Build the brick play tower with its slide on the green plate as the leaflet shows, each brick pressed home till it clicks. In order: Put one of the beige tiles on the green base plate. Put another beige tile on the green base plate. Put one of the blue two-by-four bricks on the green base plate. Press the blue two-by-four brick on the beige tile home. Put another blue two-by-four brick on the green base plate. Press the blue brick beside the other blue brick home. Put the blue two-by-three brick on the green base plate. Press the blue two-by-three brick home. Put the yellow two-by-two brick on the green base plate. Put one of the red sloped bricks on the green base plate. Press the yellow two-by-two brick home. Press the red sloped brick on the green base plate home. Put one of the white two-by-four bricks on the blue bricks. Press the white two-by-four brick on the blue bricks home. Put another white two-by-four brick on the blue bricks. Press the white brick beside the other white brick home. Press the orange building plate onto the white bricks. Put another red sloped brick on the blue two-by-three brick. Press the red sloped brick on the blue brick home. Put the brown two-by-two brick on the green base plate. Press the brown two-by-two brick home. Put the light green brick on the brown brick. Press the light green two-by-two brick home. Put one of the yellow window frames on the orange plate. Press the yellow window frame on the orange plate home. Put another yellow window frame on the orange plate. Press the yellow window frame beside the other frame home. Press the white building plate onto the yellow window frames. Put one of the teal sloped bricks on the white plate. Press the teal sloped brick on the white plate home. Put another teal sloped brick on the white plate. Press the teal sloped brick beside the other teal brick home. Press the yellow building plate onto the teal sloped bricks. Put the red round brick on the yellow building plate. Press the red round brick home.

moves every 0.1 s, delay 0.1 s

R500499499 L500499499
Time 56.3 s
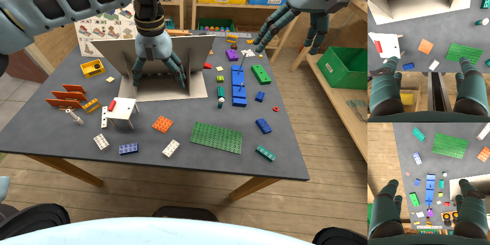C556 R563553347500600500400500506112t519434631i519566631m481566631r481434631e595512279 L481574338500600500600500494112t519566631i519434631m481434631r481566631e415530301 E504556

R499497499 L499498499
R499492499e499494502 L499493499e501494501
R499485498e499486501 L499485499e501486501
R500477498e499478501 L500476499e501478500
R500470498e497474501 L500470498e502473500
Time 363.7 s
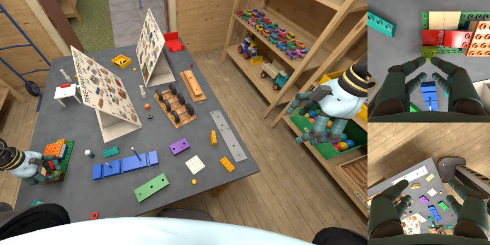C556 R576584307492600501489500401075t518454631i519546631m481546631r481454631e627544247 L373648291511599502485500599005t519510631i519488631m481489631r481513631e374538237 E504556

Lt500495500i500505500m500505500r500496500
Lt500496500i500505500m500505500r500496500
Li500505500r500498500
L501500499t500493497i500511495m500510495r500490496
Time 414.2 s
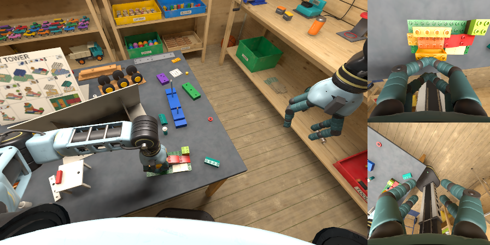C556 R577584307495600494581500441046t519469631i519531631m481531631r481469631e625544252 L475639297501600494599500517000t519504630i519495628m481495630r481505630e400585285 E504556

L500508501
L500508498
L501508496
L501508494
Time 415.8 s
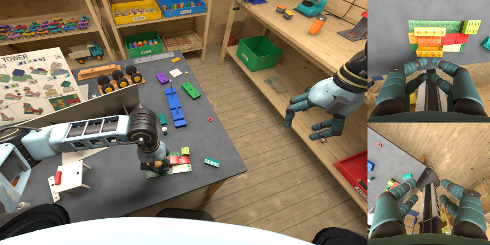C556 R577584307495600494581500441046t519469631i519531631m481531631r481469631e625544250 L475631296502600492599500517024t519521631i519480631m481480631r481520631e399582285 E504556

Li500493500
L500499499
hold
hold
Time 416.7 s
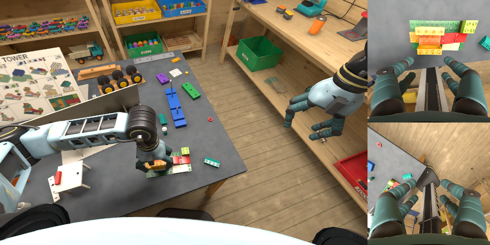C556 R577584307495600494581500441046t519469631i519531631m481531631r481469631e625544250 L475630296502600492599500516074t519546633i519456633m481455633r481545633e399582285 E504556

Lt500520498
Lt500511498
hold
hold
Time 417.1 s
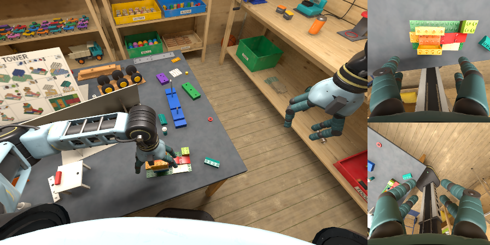C556 R577584307495600494581500441046t519469631i519531631m481531631r481469631e625544250 L475630296502600492599500516112t519566631i519435632m481435632r481565632e399582285 E504556

L491491503500498500500t500494500i500505500m500505500r500495500
L483481507500494500500t500488500i500511500m500511500r500489500
L472470512500484500500t500488500
L466464514500473500500t500489499i500510499m500510499r500490499
L460458516500464500500t500489499i500510499m500510499r500490499
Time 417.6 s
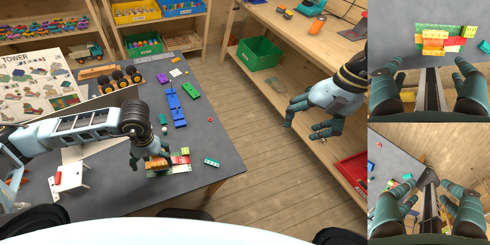C556 R577584306495600494581500441046t519469631i519531631m481531631r481469631e625544250 L469623298503600492596499527093t519554631i519445632m481444632r481556632e393577282 E504556

L457454518500458500500t500489494i500510499m500510499r500490499
L454452519500455501500t500487487i500511492m500511493r500489493
L454451519500455501500t500483483i500513487m500513487r500487487
L454450519500454501500t500486486i500517483m500517483r500483483
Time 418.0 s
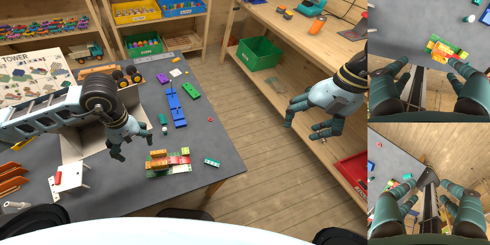C556 R577584307495600494581500441046t519469631i519531631m481531631r481469631e625544250 L455608305506600495573499569065t519538623i519457628m481457628r481543628e383566274 E504556

L455451519500455500500t500490490i500514485m500514485r500486485
L458454518500458500500t500492494i500510489m500510489r500490489
L462459516500463500500t500492497i500508493m500508493r500492493
L469466513499473500500t500497499i500508497m500508496r500492496
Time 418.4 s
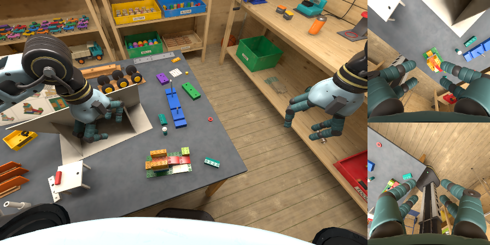C556 R577584307495600494581500441046t519469631i519531631m481531631r481469631e626544251 L440592311508600499530499595034t519524610i519473611m481473612r481527612e377557266 E504556

L475473510499484500500t500498499i500502499m500502499r500498499
L484483506t500492496i500509495m500509495r500491495
L492492502500497501500t500497499i500504498m500504498r500496498
Lt500494497i500511494m500511494r500489494
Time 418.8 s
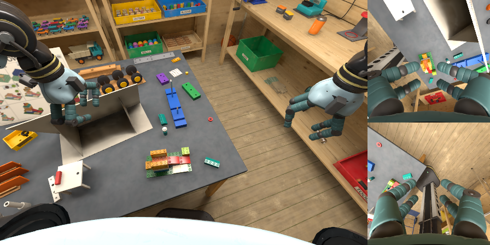C556 R577584307495600494581500441046t519469631i519531631m481531631r481469631e626544251 L432584315509600499511500599020t519517607i519480608m481480608r481520608e377554264 E504556

Lt500503502i500499502m500500502r500501502
hold
Lm500496503r500504503
hold
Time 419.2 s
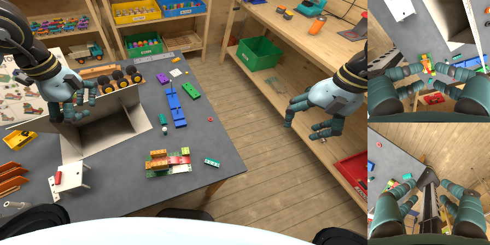C556 R577584307495600494581500441046t519469631i519531631m481531631r481469631e625544251 L432583315508600499511500599020t519518608i519482608m481483608r481518608e377554264 E504556

hold
B500497502
B499492506
B498486511
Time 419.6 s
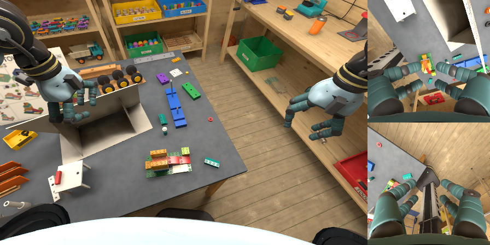C556 R577584306495600494581500441046t519469631i519531631m481531631r481469631e626544250 L432584315508600499511500599022t519519609i519481609m481481609r481519609e377554264 E504556

B498481516
B498475520
B498469524
B497464528
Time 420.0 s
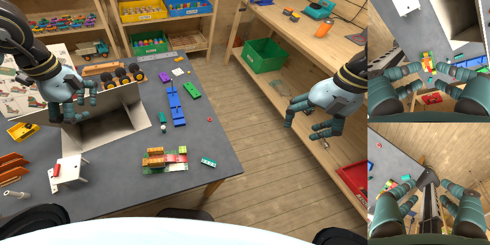C556 R577584307495600494581500441046t519469631i519531631m481531631r481469631e626544251 L432584315508600499511500599022t519519609i519481609m481481609r481519609e377554264 E504556

B497460532
B496455535
B496450539
L502499499 B496446542
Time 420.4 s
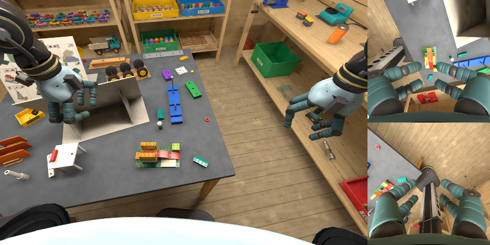C556 R577584307495600494581500441046t519469631i519531631m481531631r481469631e626544250 L432584315508600499511500599022t519519609i519481609m481481609r481519609e377554264 E504556

B497443545
B496440548
B496437551
B496434552
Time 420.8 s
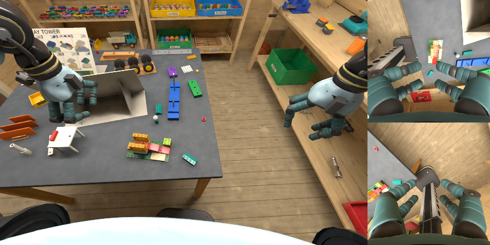C556 R577584307495600493581500441046t519469631i519531631m481531631r481469631e626544251 L432584315508600499511500599022t519519609i519481609m481481609r481519609e377554264 E504556

B496432553
B496431555
B496430556
B496429556
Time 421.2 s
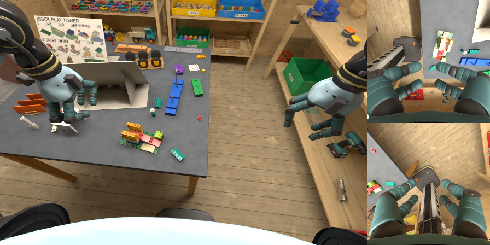C556 R577584307495600494581500441046t519469631i519531631m481531631r481469631e626544251 L432583315508600500511500599022t519519609i519481609m481481609r481519609e377554265 E504556

B496429556
B496429556
B496430555
B496431554
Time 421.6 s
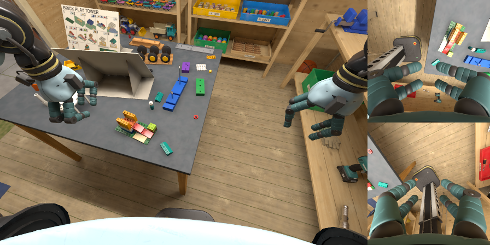C556 R577584307495600494581500441046t519469631i519531631m481531631r481469631e625544251 L432583315508600499511500599022t519519609i519481609m481481609r481519609e377554265 E504556

B496433553
B496435552
B497438549
B497441547
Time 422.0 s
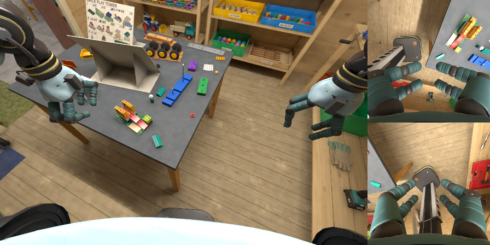C556 R577584307495600494581500441046t519469631i519531631m481531631r481469631e625544251 L432583315508600500511500599022t519519609i519481609m481481609r481519609e376554265 E504556

B496445544
B496448541
B496452538
B497457535
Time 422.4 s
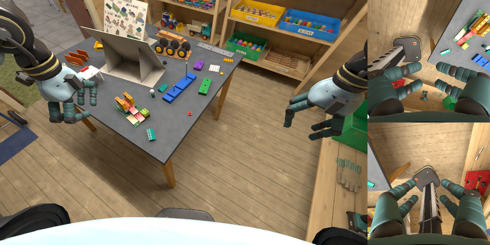C556 R577584307495600494581500441046t519469631i519531631m481531631r481469631e625544251 L432583315508600499511500599022t519519609i519481609m481481609r481519609e376554265 E504556

B497462531
B497466526
B497471522
B498477518
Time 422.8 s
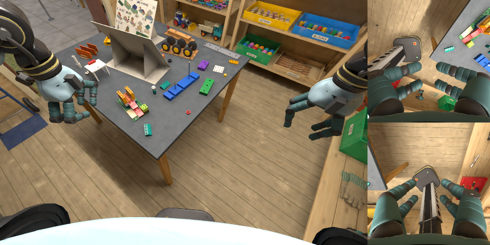C556 R577584307495600493581500441046t519469631i519531631m481531631r481469631e625544251 L432583315508600499511500599022t519519609i519481609m481481609r481519609e376554264 E504556

B499483514
B499489509
B499494505
hold
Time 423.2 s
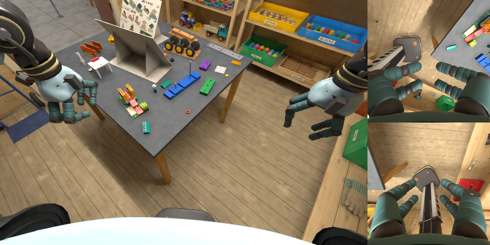C556 R577584307495600494581500441046t519469631i519531631m481531631r481469631e625544251 L432583315508600499511500599022t519519609i519481609m481481609r481519609e376554264 E504556

hold
hold
hold
hold
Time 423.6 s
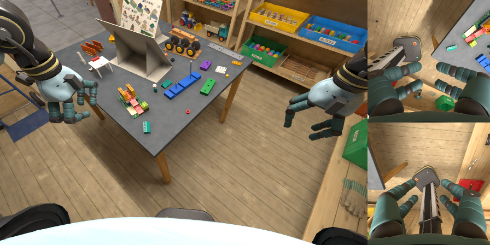C556 R577584307495600494581500441046t519469631i519531631m481531631r481469631e626544250 L432583315508600499511500599022t519519609i519481609m481481609r481519609e377554264 E504556

hold
B502498501
B506494503
B511490505
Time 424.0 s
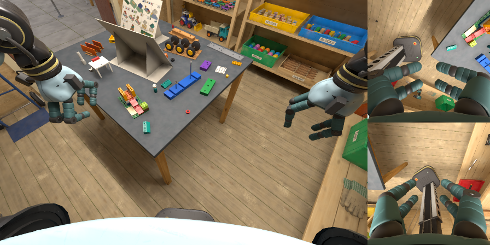C556 R577584307495600494581500441046t519469631i519531631m481531631r481469631e626544251 L432583315508600500511500599022t519519609i519481609m481481609r481519609e377554265 E504556

B516486507
B520482509
B524479512
B527476514
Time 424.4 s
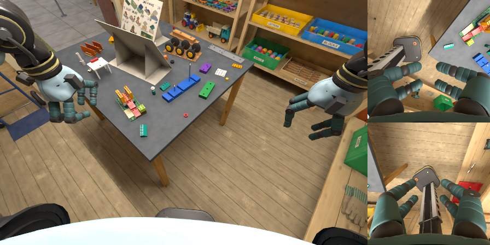C556 R577584307495600494581500441046t519469631i519531631m481531631r481469631e626544251 L432584315508600499511500599022t519519609i519481609m481481609r481519609e377554265 E504556

B531472515
B534469516
B538466518
B541464520
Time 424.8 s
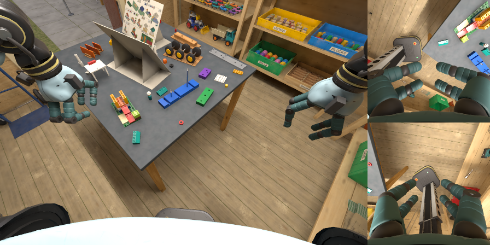C556 R577584307495600494581500441046t519469631i519531631m481531631r481469631e626544251 L432583315508600500511500599022t519519609i519481609m481481609r481519609e377555265 E504556

B544461521
B547459522
B549456523
B551455524
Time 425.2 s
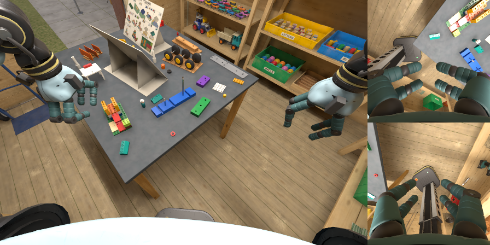C556 R577584307495600494581500441046t519469631i519531631m481531631r481469631e626544251 L432583315508600499511500599022t519519609i519481609m481481609r481519609e377554265 E504556

B553454525
B555453526
B555451526
B556451526
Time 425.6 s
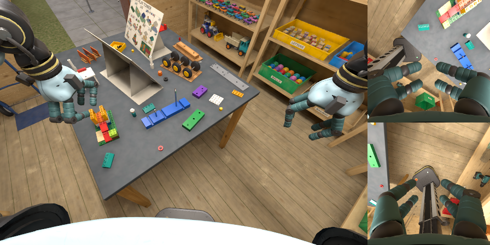C556 R577584307495600494581500441046t519469631i519531631m481531631r481469631e626544251 L432583315508600499511500599022t519519609i519481609m481481609r481519609e377554265 E504556

B556451526
B556451527
B556451527
B555452526
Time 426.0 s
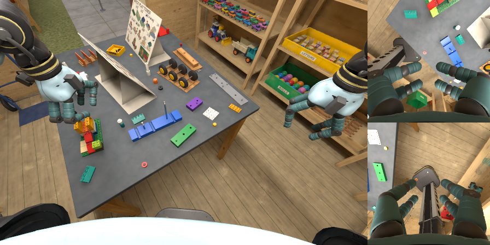C556 R577584307495600494581500441046t519469631i519531631m481531631r481469631e625544251 L432583315508600499511500599022t519519609i519481609m481481609r481519609e376554265 E504556

B554453525
B553454525
B551455524
B548457523
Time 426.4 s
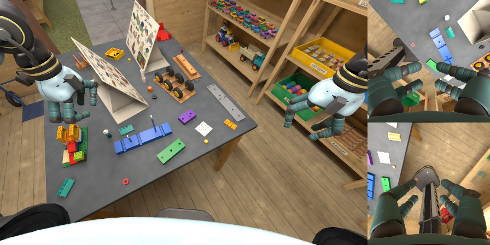C556 R577584306495600493581500441046t519469631i519531631m481531631r481469631e625544250 L432583315508600499511500599022t519519609i519481609m481481609r481519609e376554264 E504556

B546459522
B544461521
B541464519
B537467518
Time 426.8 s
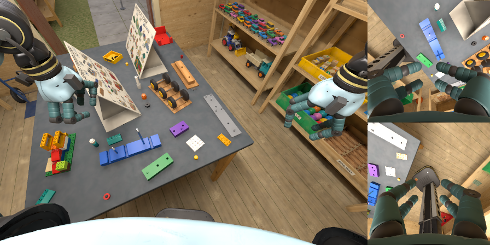C556 R577584306495600494581500441046t519469631i519531631m481531631r481469631e625544250 L432583315508600499511500599022t519519609i519481609m481481609r481519609e376554264 E504556

B534470516
B531473515
B527476513
B522480511
